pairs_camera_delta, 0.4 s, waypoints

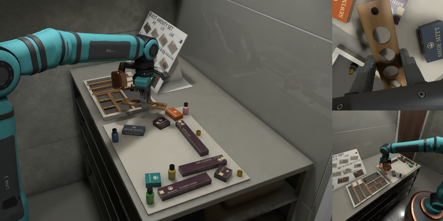R -78 -32 1276, 0 85 52, -26 51 -82, 39. Camera 744, 1 -85 -53

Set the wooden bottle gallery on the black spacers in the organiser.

position x=-33 y=-63 z=+104 rotation rx=+0.2 ry=+32.2 rz=+20.2 grip=-10
